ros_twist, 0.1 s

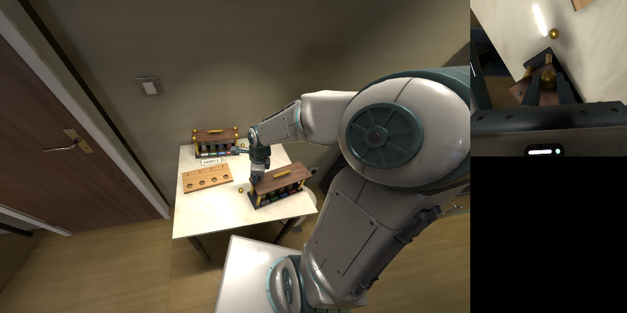R 380 168 154, 0 0 -100, 99 12 0, 24. Base. Head 13 48. Camera 0 167 693, 65 15 -74, 22 -98 0

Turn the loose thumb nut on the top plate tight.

twist: {linear: {x: 0.000, y: 0.000, z: 0.000}, angular: {x: -0.04, y: -0.01, z: -2.10}}
gripper: {position: 0.018}
cmd_vel: {linear: {x: 0.000, y: 0.000}, angular: {z: 0.00}}
head: {pan: 0.00, tilt: 0.00}
